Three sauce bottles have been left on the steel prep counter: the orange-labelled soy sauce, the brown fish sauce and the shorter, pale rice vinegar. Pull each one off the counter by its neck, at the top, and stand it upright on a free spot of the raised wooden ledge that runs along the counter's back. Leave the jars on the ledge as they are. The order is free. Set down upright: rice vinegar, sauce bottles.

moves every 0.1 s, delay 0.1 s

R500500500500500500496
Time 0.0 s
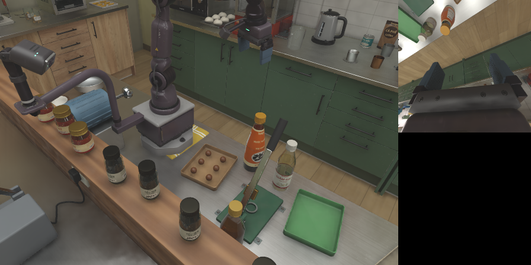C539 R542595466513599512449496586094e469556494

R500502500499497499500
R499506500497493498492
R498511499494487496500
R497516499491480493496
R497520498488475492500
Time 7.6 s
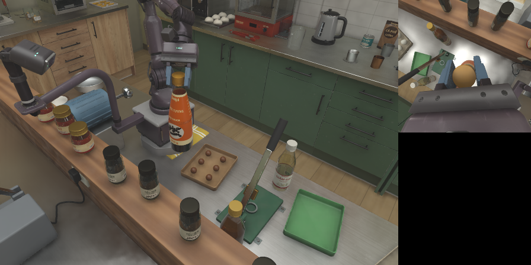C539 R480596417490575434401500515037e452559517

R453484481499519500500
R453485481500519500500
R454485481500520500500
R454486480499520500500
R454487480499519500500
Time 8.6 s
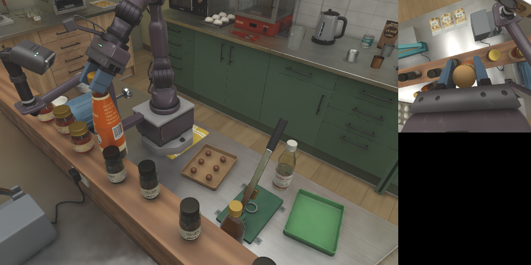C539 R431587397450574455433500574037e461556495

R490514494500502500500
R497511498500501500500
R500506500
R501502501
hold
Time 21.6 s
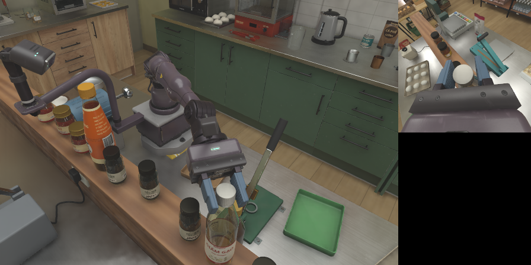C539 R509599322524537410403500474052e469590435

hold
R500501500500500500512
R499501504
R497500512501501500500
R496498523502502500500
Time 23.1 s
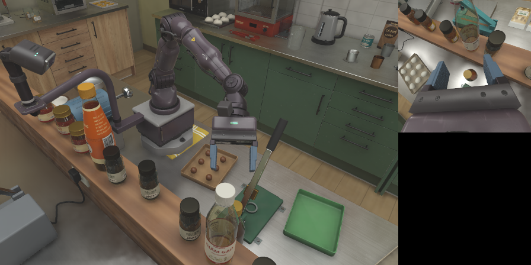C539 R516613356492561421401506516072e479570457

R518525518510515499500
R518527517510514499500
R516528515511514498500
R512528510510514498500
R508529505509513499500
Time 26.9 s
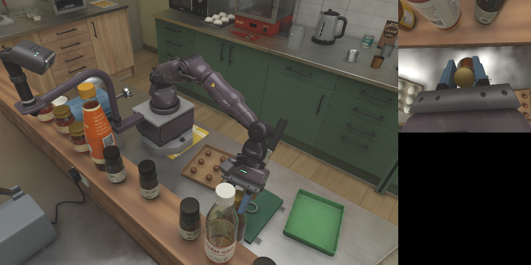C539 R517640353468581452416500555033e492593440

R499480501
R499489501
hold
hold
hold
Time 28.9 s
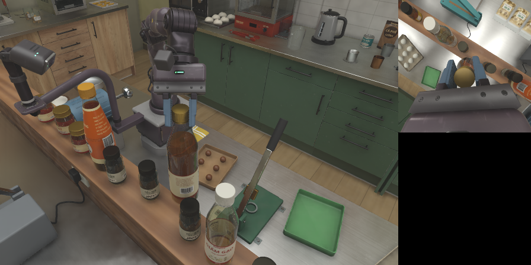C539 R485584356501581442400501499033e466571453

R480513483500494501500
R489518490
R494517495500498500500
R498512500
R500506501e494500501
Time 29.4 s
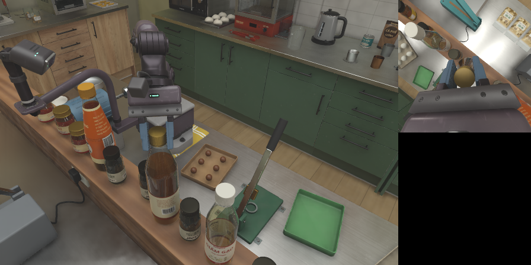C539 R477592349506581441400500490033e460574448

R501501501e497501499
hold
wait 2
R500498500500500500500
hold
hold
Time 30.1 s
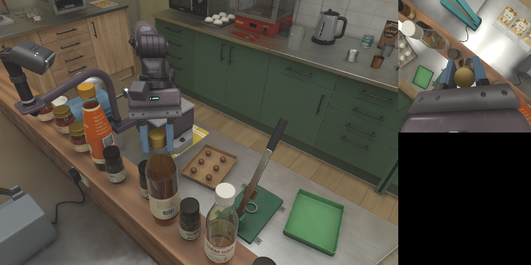C539 R477592349506581441400500490033e459574448

hold
R500500500500500500527
hold
hold
hold
R500501504500500500512
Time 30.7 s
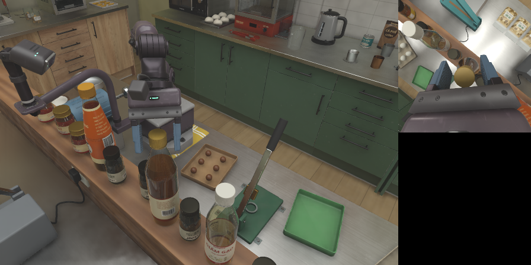C539 R477592349506581441400500490060e459574448

R499501511
R498498521501500500500e500481525
R496494533e505474538
R495489542e507472548
R494485545e506476549
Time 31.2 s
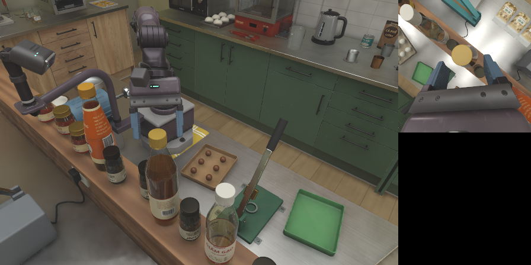C539 R476591360506581442400500490072e459567459

R494485540
R496488529
R498492518
R500496508
hold
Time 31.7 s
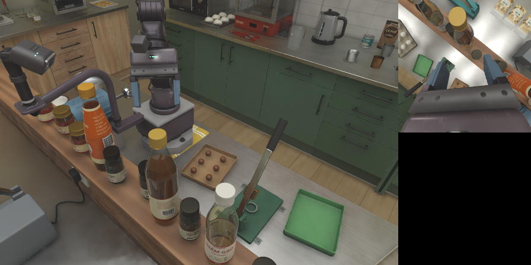C539 R474584376506581441400500490072e461558478

hold
hold
hold
hold
hold
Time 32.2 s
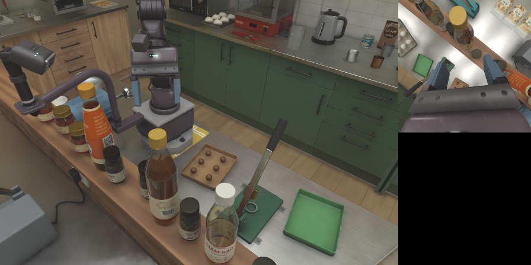C539 R475584376506581442400500490072e462558478

hold
hold
hold
hold
hold
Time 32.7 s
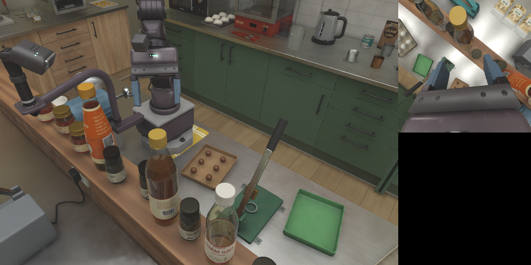C539 R475584376506581442400500490072e462558478

done
